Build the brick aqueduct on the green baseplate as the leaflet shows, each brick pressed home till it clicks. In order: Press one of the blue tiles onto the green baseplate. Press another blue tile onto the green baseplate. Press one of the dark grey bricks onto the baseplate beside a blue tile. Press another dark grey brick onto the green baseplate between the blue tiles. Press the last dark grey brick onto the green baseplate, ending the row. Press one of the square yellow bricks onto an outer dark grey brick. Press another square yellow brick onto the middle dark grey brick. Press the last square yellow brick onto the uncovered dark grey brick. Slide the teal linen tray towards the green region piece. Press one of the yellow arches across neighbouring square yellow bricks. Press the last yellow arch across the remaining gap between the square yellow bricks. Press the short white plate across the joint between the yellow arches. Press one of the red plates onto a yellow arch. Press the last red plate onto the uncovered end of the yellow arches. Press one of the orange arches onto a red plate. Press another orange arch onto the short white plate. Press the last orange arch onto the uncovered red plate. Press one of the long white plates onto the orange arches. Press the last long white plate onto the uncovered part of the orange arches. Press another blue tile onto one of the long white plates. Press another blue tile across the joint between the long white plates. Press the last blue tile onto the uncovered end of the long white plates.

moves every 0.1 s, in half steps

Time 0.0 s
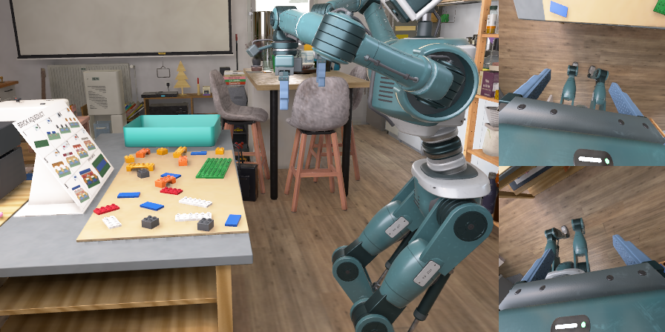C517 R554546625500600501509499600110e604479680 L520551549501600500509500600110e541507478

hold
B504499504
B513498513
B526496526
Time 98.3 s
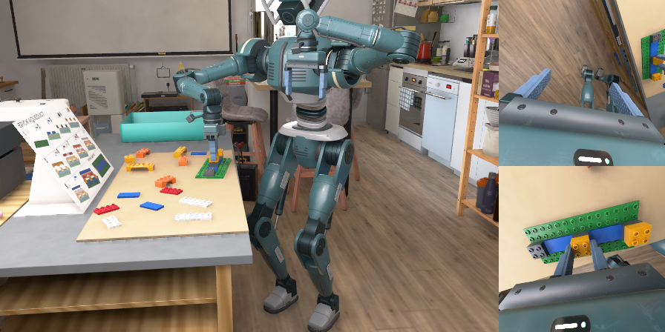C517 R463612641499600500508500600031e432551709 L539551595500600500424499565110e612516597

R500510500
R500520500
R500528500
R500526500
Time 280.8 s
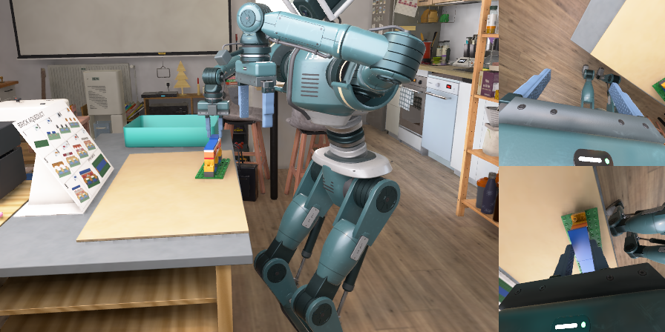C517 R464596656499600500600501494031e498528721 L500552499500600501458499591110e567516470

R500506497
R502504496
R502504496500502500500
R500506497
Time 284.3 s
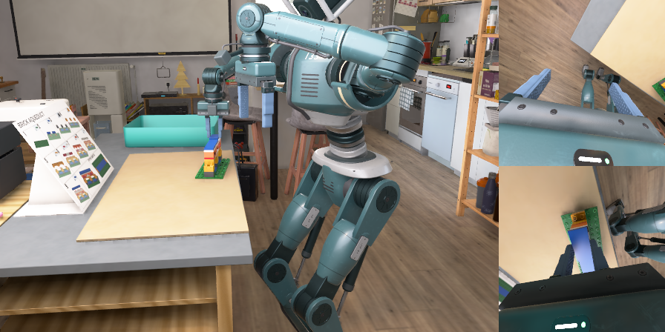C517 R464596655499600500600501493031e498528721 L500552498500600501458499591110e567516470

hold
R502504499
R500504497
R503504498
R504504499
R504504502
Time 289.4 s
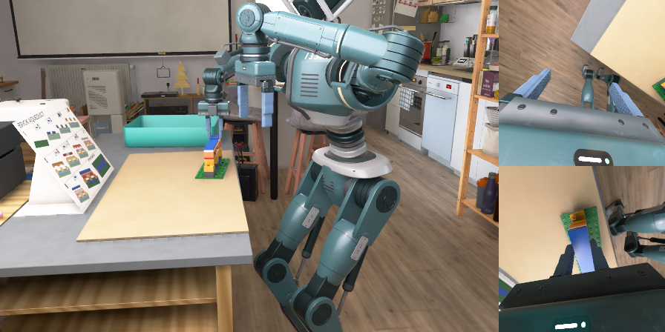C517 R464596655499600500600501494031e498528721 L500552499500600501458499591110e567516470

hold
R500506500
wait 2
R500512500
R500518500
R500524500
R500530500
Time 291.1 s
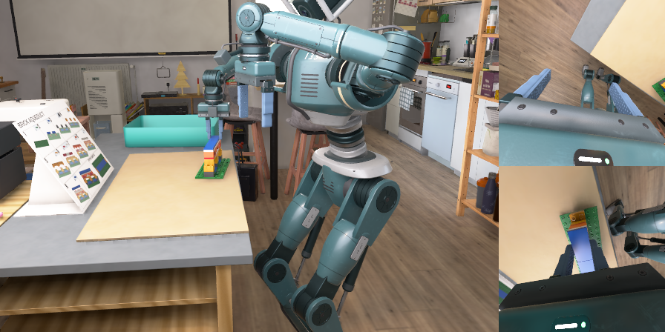C517 R464598655500600500600500493031e497528721 L500552499500600501458499591110e567516470

R500500500500500500509
hold
hold
R500498500500500500540
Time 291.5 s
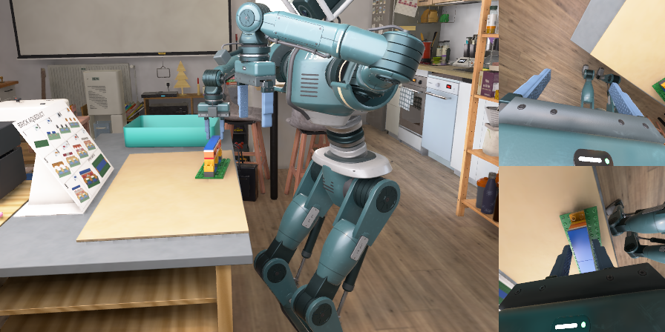C517 R464598655500600500600500493040e497528721 L500552499500600500458499591110e567516470

R500484500500500500540
R500468500500500500540e506506505
R501446504500500500540e515502506
R501432514500500500540
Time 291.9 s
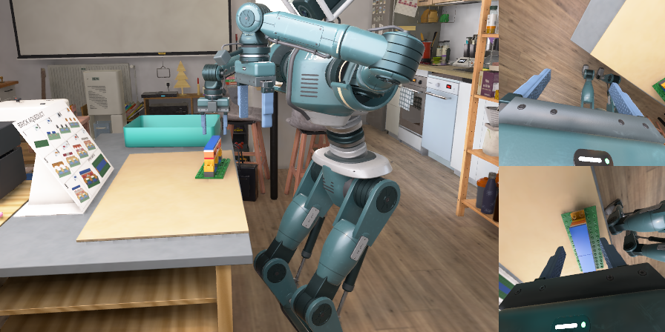C517 R464591655499600500600501493069e499529721 L500552499500600501458499591110e567516470

R503436538500500500540
R505448561500500500532
R507462577
R508470584
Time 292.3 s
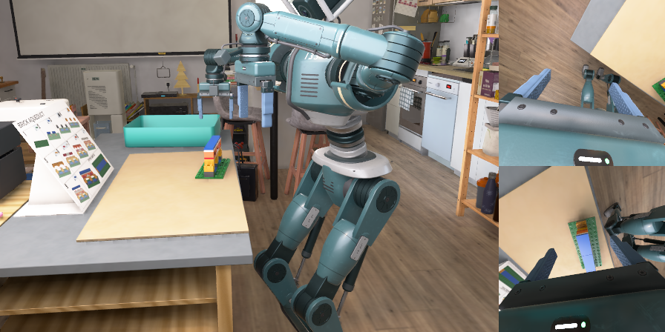C517 R466579669499600499600500493110e518523726 L500552499500600501458499591110e567516470

R507476582
R506478578
R504482562
R504488542
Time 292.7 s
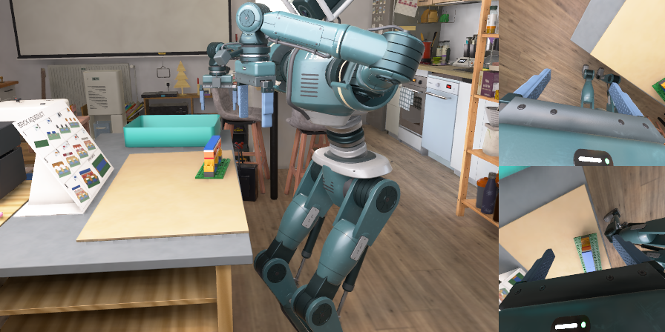C517 R467575682499600499600501493110e528521726 L500552499500600501458499591110e567516470

R501494522
hold
hold
hold
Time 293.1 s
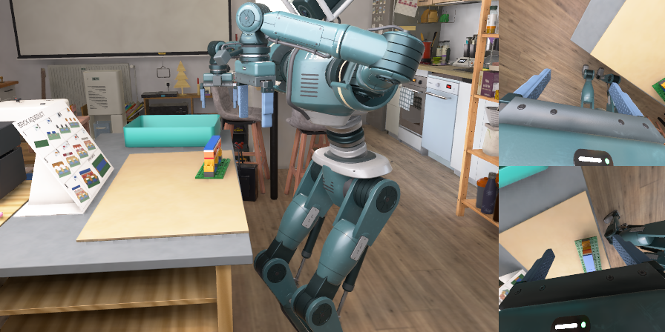C517 R467574685500600499600500493110e530520726 L500552499500600501458499591110e567516470

hold
hold
hold
hold
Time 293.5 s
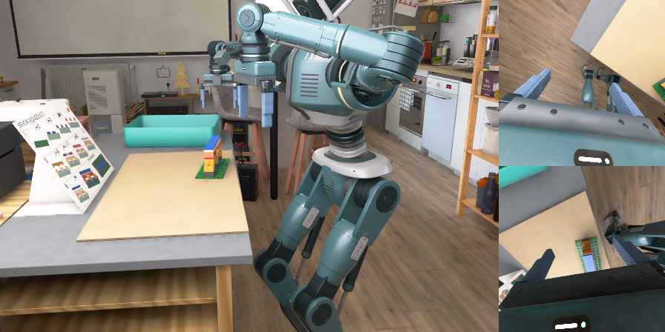C517 R467574685500600499600500493110e530520726 L500552499500600501458499591110e567516470

hold
hold
hold
hold
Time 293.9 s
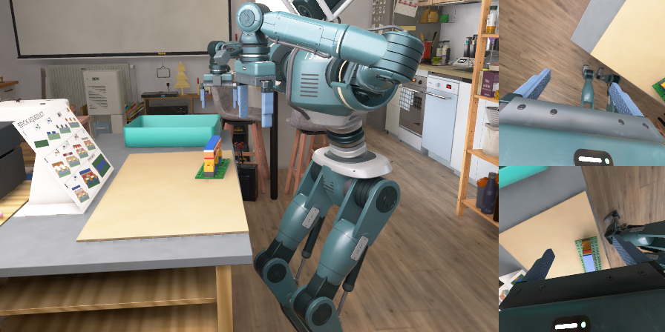C517 R467574685500600499600500493110e530520726 L500552499500600501458499591110e567516470

done
